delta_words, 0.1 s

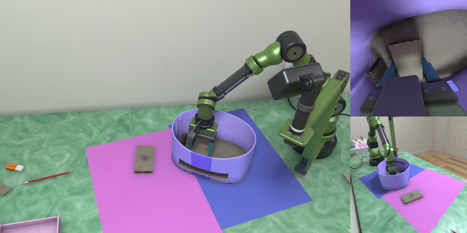R 119 942 860, -2 100 -6, 93 0 -36, 66. Camera 971, 2 67 74, 100 -2 0

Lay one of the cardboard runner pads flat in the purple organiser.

R down 6 near 1 tipaway 0 open 13
